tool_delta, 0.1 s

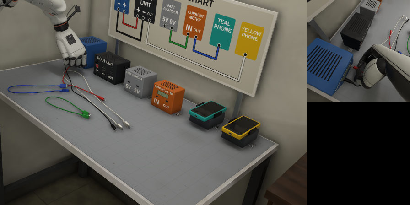R -285 645 1638, -8 86 51, 71 40 -57, 0, tips 24 53 155, 26 79 157, 9 63 91, -14 61 81, -31 59 74. Base. Camera 674, 6 44 90, 99 -14 0

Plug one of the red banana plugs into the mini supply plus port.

R503497497498506503501t501504498i501495497m500500500r500500500l501500500 B500500500
